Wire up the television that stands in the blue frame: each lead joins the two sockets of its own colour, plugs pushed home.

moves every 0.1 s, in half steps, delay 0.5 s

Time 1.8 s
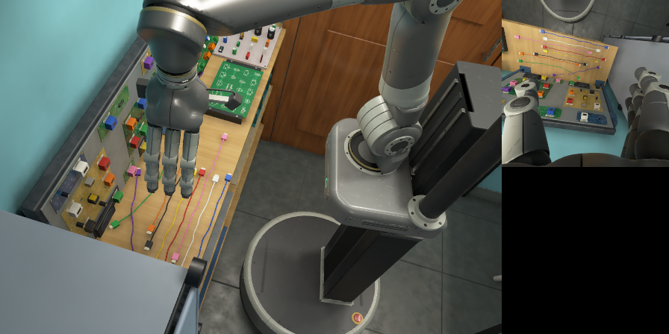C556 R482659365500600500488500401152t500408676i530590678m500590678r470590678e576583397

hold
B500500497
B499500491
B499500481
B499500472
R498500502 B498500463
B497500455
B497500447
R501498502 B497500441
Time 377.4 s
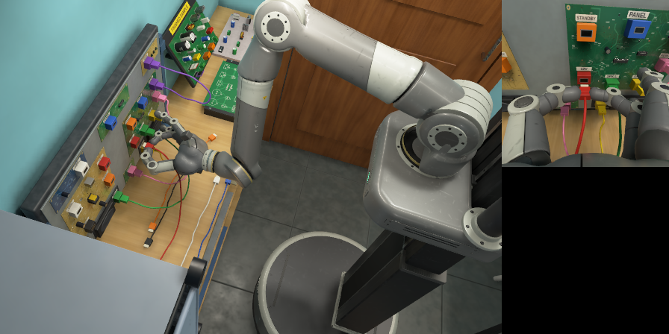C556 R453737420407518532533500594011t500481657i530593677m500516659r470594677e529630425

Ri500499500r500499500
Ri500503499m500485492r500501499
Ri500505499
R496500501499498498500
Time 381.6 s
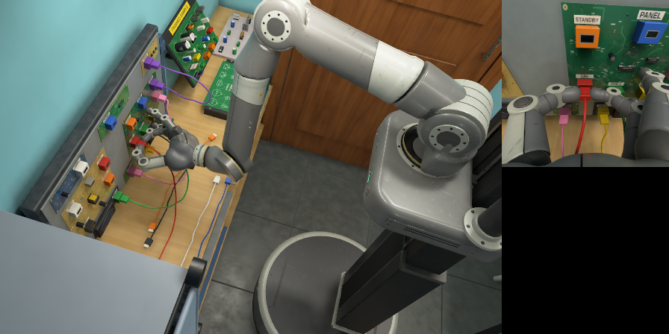C556 R447736422407521530531501595011t500481656i530594677m500516659r470593677e528627423

R521502494t500502499i500511495m500497498r500513494
Ri500514493r500515493
R508500497t500502499i500514493r500515493
Ri500513493m500499500r500512493
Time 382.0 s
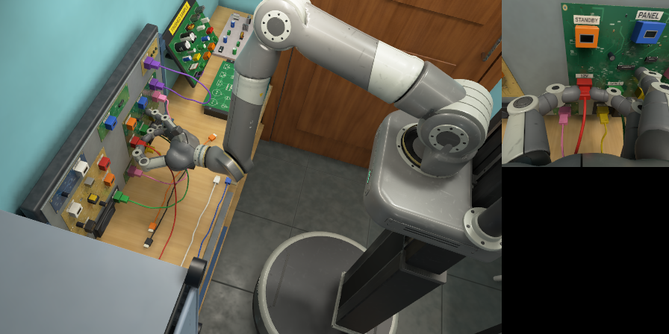C556 R448736422407521530531501595012t500480657i530590678m500516660r470588679e528627423

Ri500510494r500510494
R500500500i500505497r500505497
Ri500498501r500498501
Rt500499500i500494504m500501500r500494504
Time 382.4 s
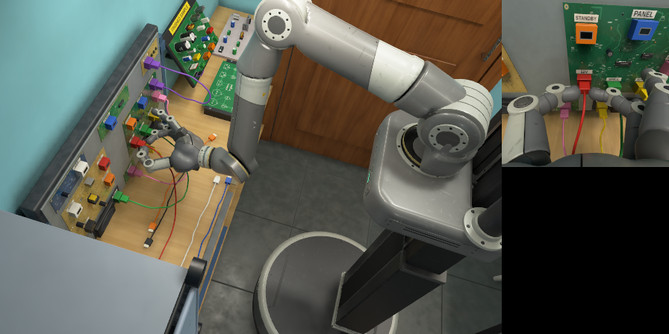C556 R451736421407521530531501595011t500481658i530600673m500515659r470601673e529627424

Rt500497500m500502500
Rt500496500m500504500r500497502
Rt500493500i500504497m500508500r500504498
Ri500512492r500511492
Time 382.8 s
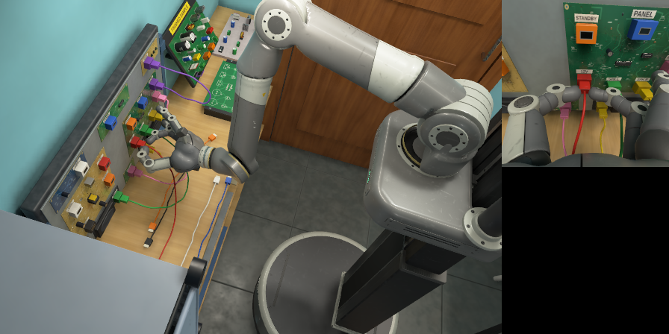C556 R451737421407521530531501595011t500481657i530611667m500515659r470612667e529627424

Ri500515490r500513490
Ri500513491r500510492
Ri500508493r500510492
R504498499m500501501r500510492
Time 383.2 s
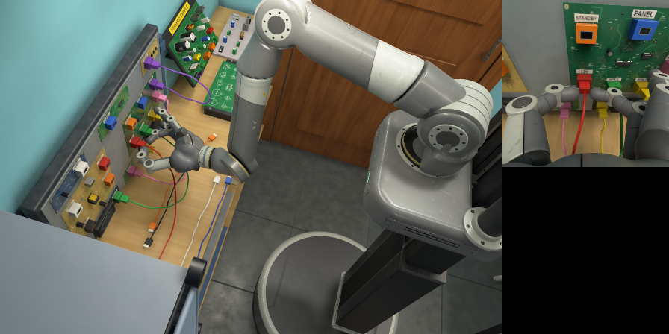C556 R451737421407521530531501595016t500478657i530606671m500518659r470606671e529627424

R514490493494500502500t500500501i500504497r500510492
R525480487489502504500r500508492
R537472478489502504500r500506494
R547468470491500503500i500502498r500505495
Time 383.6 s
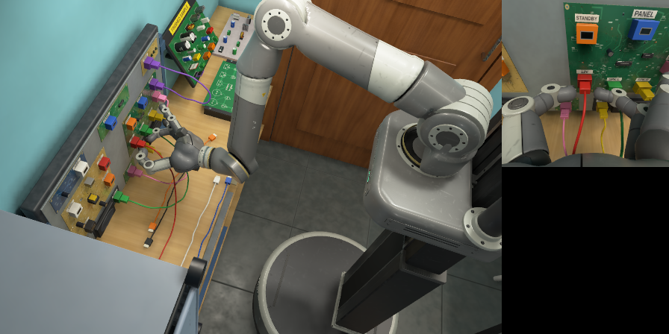C556 R451737421407521530531501595027t500474657i530622660m500524660r470617663e529627424

R552468466494500502500r500507493e510480509
R553472466
R552474466r500501498
R550476469r500498502
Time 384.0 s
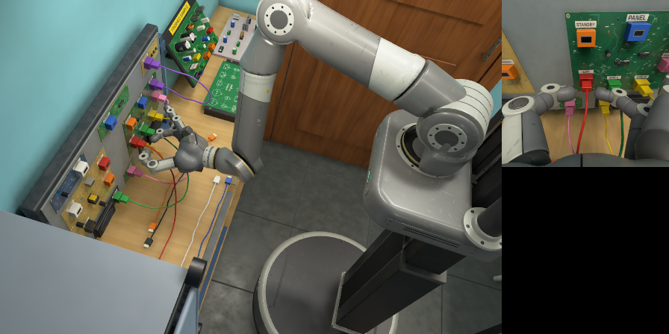C556 R455734418407521529531507595028t500473658i530624658m500524660r470624657e530626426

R542482474
R531486480
R517492487r500500499
Rr500499500
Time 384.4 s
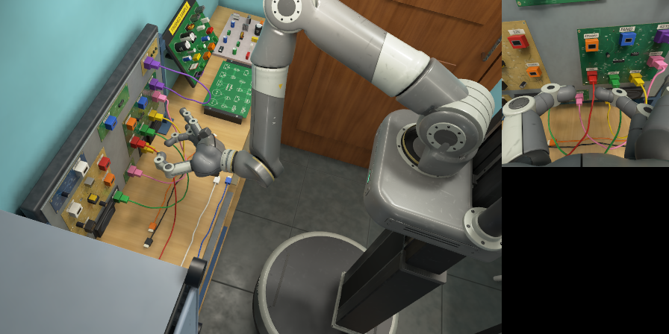C556 R466727411406521528531511594028t500473658i530625657m500524660r470629653e533621429

Rr500501499
Rr500502498
Rr500503497
R501502502499500498500t500501499m500498499r500503497
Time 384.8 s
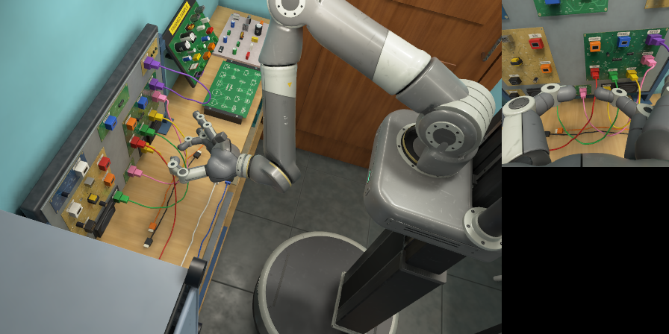C556 R474723406406521528531511594028t500473658i530625657m500524660r470625657e534621432

R503506501497500491500t500503499i500497503m500495498r500502498
R504512499491500482500t500501499i500500501m500498499r500504496
R506520498487500475500t500501500m500500501r500505496
R509528501485500469500i500501499m500502501e509434471
R514536503483500466500
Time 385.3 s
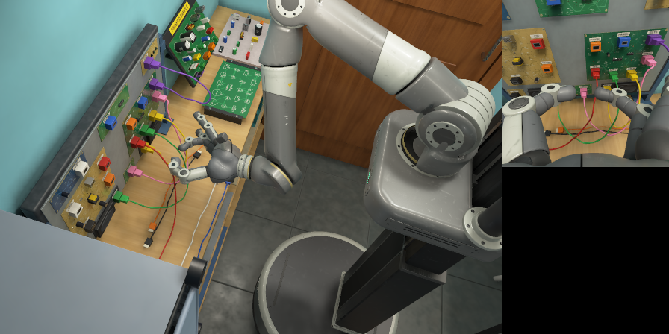C556 R475723405406521528531511594028t500473658i530625657m500524660r470621660e535622432

R522544507480502463500
R528550511477504461500
R533556515475508462500i500502498
R541560524473512461500
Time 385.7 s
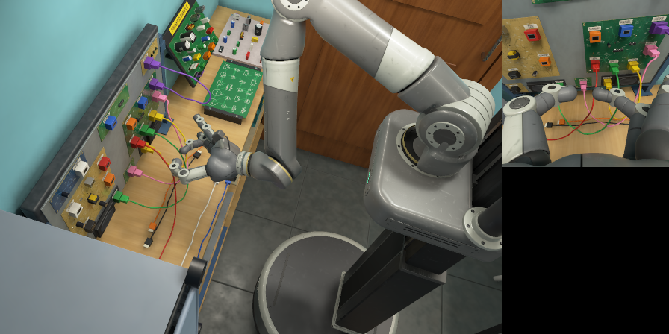C556 R476726405410534527532513594023t500475657i530624658m500522659r470621661e535614430

R550562533473516461500
R561564544474522463500
R568564552474530465500
R573560559476536468500
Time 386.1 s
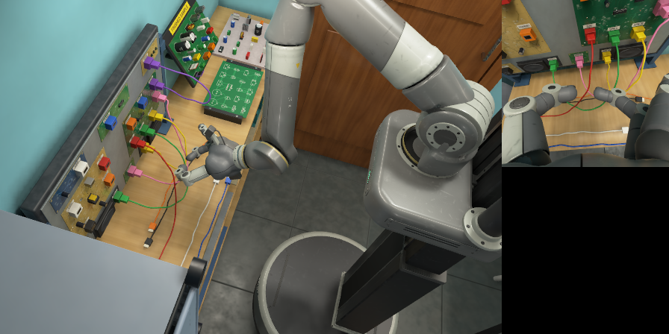C556 R480737407423560521538518591025t500475658i530623658m500523660r470625657e539603427

R574552562479542472500
R574542562484548474500
R570534564488554479500
R565528561489556481500
